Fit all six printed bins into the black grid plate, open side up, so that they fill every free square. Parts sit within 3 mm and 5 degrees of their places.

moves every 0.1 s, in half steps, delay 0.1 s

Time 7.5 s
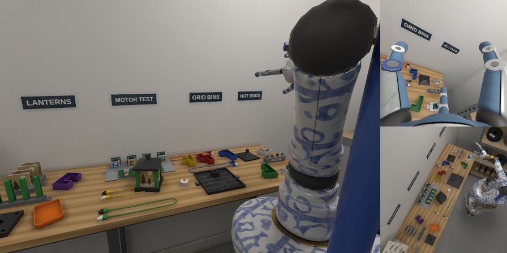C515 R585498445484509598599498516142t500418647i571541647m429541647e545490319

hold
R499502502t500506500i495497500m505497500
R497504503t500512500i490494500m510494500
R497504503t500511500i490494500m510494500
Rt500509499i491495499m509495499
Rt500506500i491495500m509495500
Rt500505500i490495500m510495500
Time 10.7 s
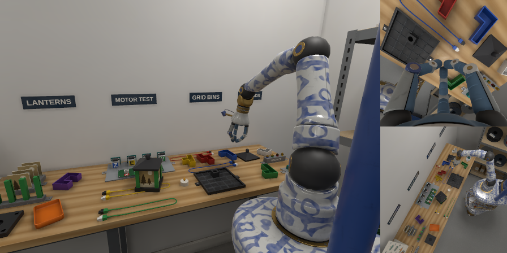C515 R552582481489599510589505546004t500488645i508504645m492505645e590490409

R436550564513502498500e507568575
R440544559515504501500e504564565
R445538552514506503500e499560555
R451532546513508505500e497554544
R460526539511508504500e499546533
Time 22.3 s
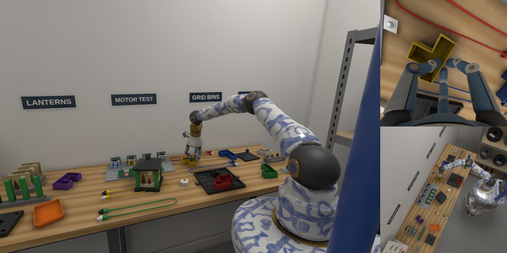C515 R504614499497599517598499522012t500486647i512507646m488507646e564527437

hold
Rt500505500i496497500m504498500
hold
Rt500505500i496497500m504498500
Rt500500499i495497500m504497500
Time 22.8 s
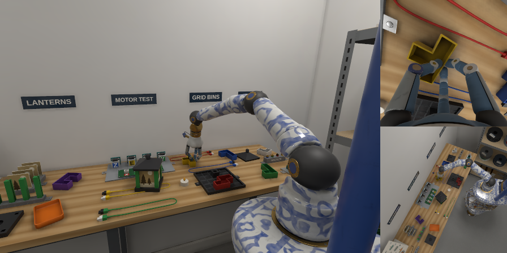C515 R504614499497599517598499522006t500489647i509506647m491506647e564527437

Rm500499500
Rt500509496i491494494m509494494
Rt500518491i483490487m517489487
Rt500524486i477486480m524486480
R500494500t500522487i478485481m523486482
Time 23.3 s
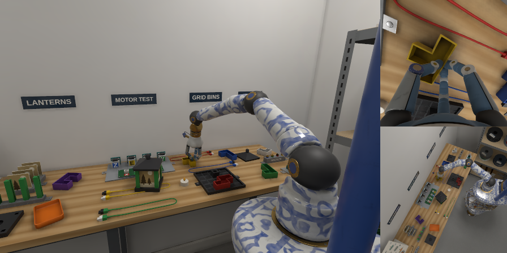C515 R504614499497599517598499522000t500491646i505504646m494505645e564527437

R500486500i479485482
R501468498500498500500m522486482
R502448494500494500500e511478493
R503442486499482497500e516476491
R504454476498464493500e516476491
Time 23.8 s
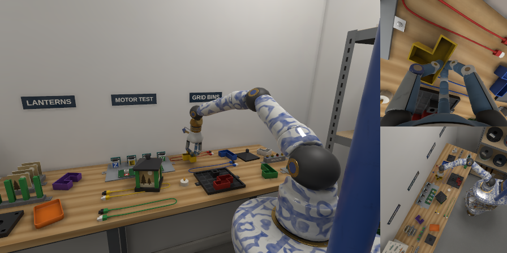C515 R504604497496599516596499529000t500492646i505505646m494505645e566522435

R505472463495446490500e517480493
R508488454494432487500e523486496
R508498450494424487500i480484482e527492497
R508500448493422489500
R508500448493420491500
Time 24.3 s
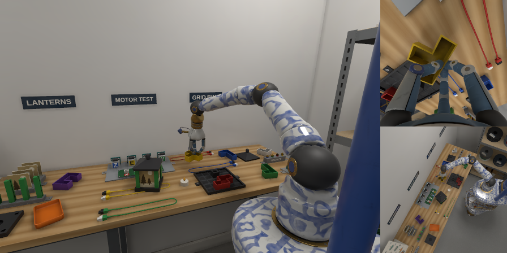C515 R506601484499599510558492581000t500492646i505505646m494505645e572518433

R508500448493420491500e525498501
R508500448492420493500e526504503
R508500448489420494500e525504501
R509500446491420495500e523506502
R509500446491420495500t499520488i480483482e523506502
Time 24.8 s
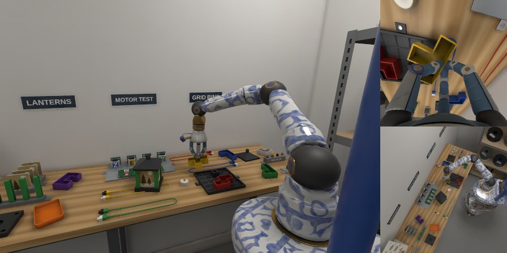C515 R509601471500600503492497600000t500492646i505505646m494505645e578517433

R508498448491420497500e522508504
R508500448490420498500e522510504
R508500448489420500500e522512504
R508500448489420500500e519516505
R508500448489422502500e519518507
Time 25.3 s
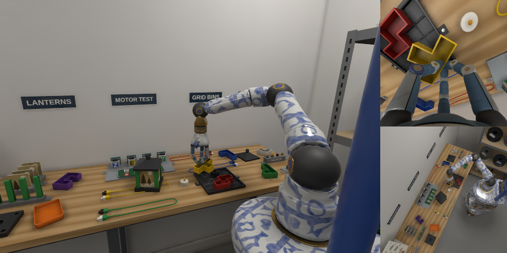C515 R511601456502600495425504566000t500491646i505504646m495505645e584519434

R508500448488420504500e519518507
R508500448490420505500t499520487i481482482e517520506
R508500448490422505500e516524508
R507502451489428507500e512524509
R508508460489440507500e510524508
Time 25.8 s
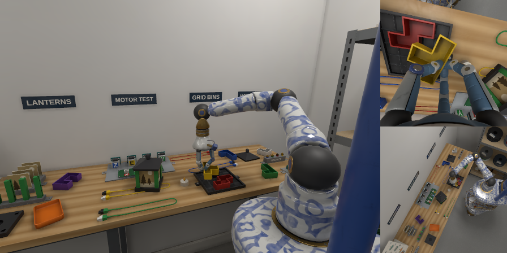C515 R514601440504599487401503489000t500491646i505504646m495505645e590526436

R506510472492456504500e506520506
R502506484495476502500
R500504494497490501500
R501502498
hold
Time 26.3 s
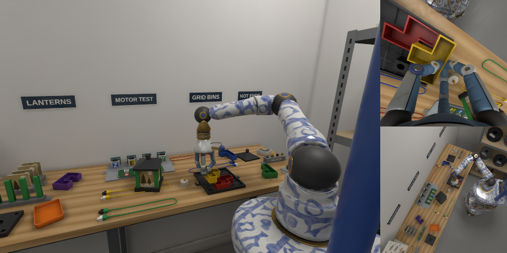C515 R514603436505599484406499467000t500491646i505504646m495505645e591529437

hold
R497502501501504496500
R495506502503508492500
R495508502501506492500
R499508504499504496500t499520487i481481482m522486482
R499508502501502498500t499520487
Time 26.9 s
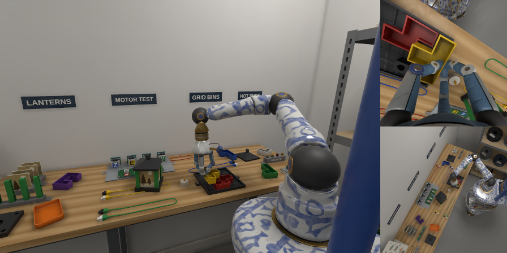C515 R514604436509598484405504470000t500491646i505504646m495505645e588528437

R500510500t499520487
R500512500t499521487i481481482
R500514500t499521487
R501516498t499521487
R503516499t499521487
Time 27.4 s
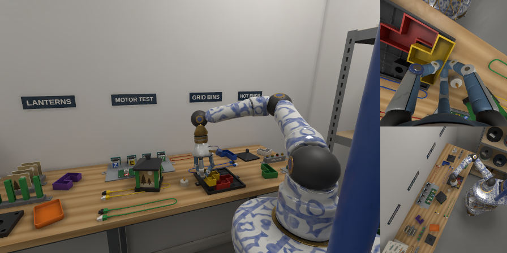C515 R514607436509598485404505471000t500491646i506503646m495504645e587529438

R503516499t499521487
R503516499t499521487i482481482
R503516499t499521487e501514504
R502516501t498521487
R500512500t498521487
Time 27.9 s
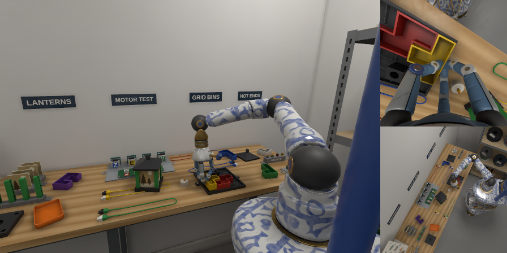C515 R514613436509598484404505471000t500491646i506503646m495504645e587532439

R500508500t498521487
R501506498t498521487
Rt498521487
Rt498521487
Rt498521487
Rt499516491i486485488m517489488
Rt500506497i495494496m506496496
Rt500499500i501500500m499500500
Rt500499500i501501500m499501500
Rt500499500i501501500m499501500
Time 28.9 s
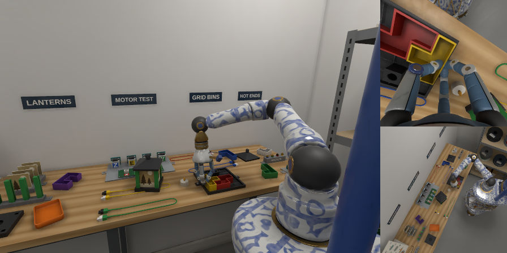C515 R514614436509598485404505471001t500490646i507504646m494505645e587533439

Rt500498500i502500500m498501500
R500500500t500498499i502500499
Rt500498499m498500499
Rt500499500i501500500m499500500
Rt500501500
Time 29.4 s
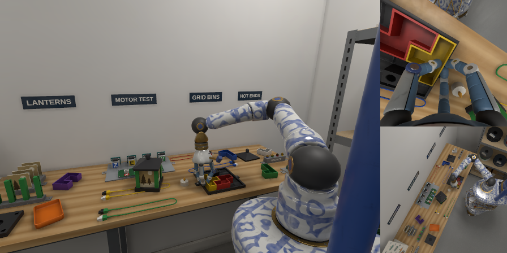C515 R514614436509598485404505471007t500487646i509505645m492506645e587533439

R500498500t500501500
R500490500
R500476500
R495454496499498502500
R486434493501494504500e499474491
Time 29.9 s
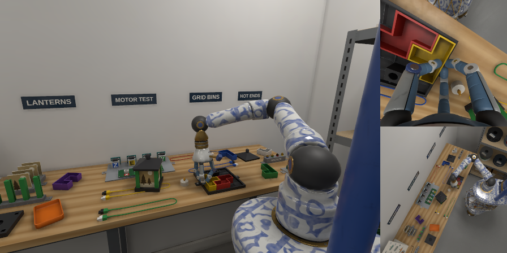C515 R514612436509598485404505471007t500487646i510506646m491507645e587531438

R464424483502488507500t500499500i501501500m499500500e486474493
R441424470500480511500i502501501m497500501e466476494
R418432462503472516500t500499501e448482496
R402442458504466518500i502501501e434490500
R396464458504462518500i501501500e425502501
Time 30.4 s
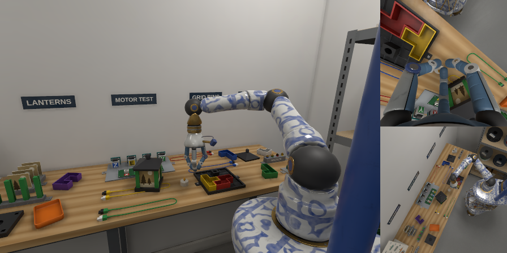C515 R498591429501599488411495454010t500486646i511506647m489506646e577524436

R392486463506462519500m499501501e423512500
R392498469508464520500e424516498
R393500472510464520500e423518496
R391502478510464520500e424522492
R389502483510464520500e424522485
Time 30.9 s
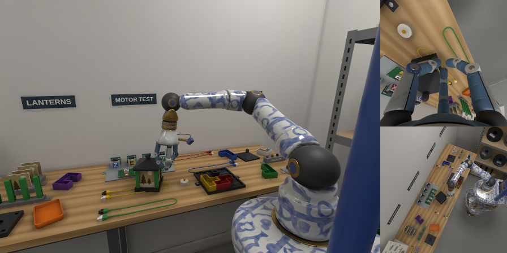C515 R471587420490599492432487427012t500486647i512507646m488507647e559527436

R389502490512464519500e424522481
R389502494514464520500e423522477
R387506500517464519500e425524471
R388512504517466519500e425528467
R388528509517466519500e426534463
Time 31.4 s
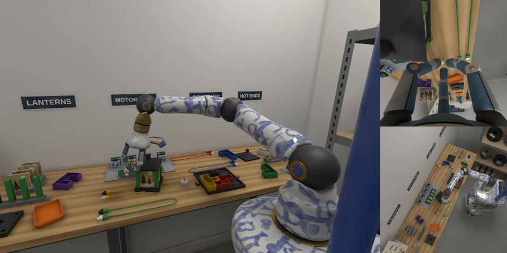C515 R440587418475597496465487407012t500486647i512507646m488507647e536533429

R391542514519466518500e428544459
R405550517518472515500e436548460
R424552517514478514500
R450538514511486510500
R476522508506494506500
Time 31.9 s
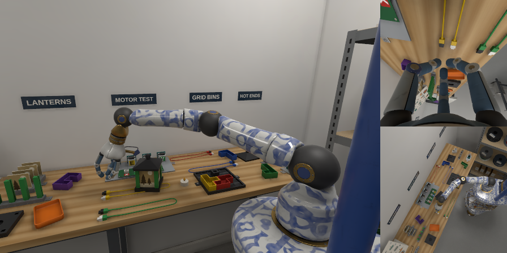C515 R411599421463593500495498400012t500486647i512507646m488507647e515546416

R492510505503498503500
hold
hold
hold
hold
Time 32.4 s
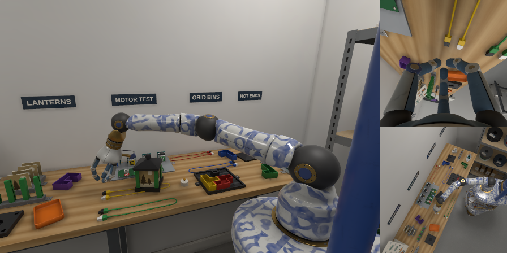C515 R409601422461592501497500400012t500486647i512507646m488507647e515547416

B505505500
B513514500
B521523500
B527530500
B532535499
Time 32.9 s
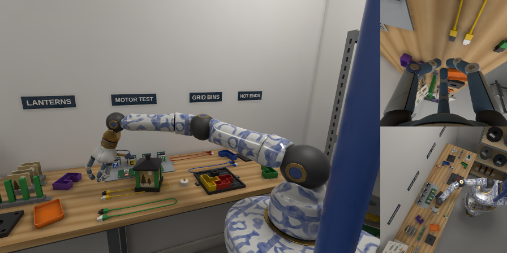C515 R401601422461592501497500400012t500486647i512507646m488507647e507547417

B535538499
B535539500
B532536500
B528530500
B522523500
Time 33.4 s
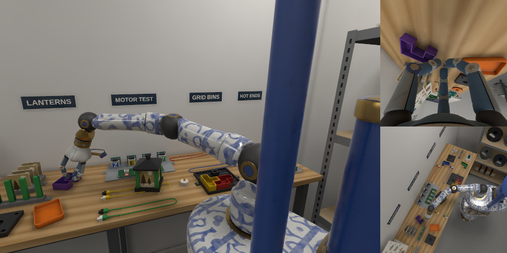C515 R372601425461592501497500400012t500486647i512507646m488507647e476547420

B513515500
hold
hold
hold
hold
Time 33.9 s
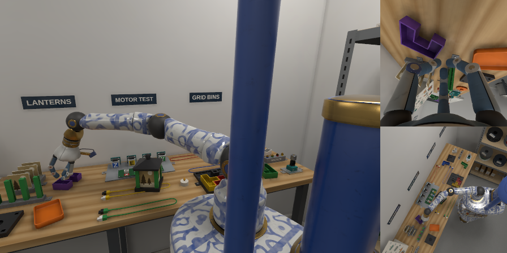C515 R365601426461592501497500400012t500486647i512507646m488507647e471547421

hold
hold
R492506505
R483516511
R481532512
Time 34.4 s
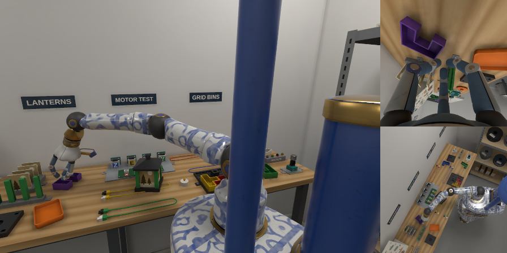C515 R364602427461592501497500400012t500486647i512507646m488507647e469548418

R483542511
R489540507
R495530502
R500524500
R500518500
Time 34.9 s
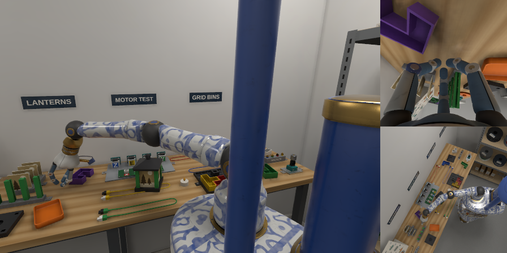C515 R361612429461592501497499400012t500486647i512507646m488507647e466553415

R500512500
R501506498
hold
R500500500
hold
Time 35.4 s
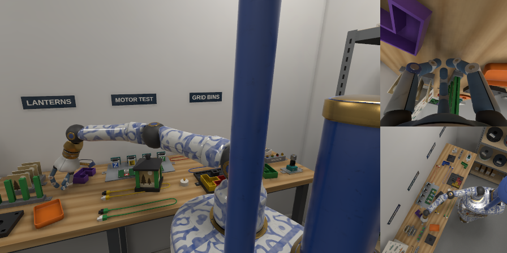C515 R361614429461592501497500400012t500486647i512507646m488507647e466554416

R500500500
R502498501
R502486501
R500474500
R500466500
R500464500
